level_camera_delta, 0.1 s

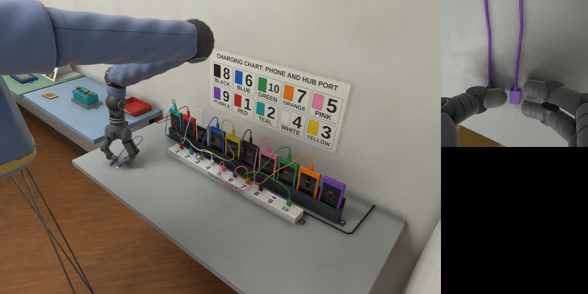R -420 795 1114, -7 99 -10, 97 5 -22, 18, tips 0 -21 159, 15 20 160, -15 20 161. Base. Camera 1661, 0 54 84, 100 -1 0

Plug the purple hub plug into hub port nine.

R501503500501500500501i500500500m500500500 B500500500
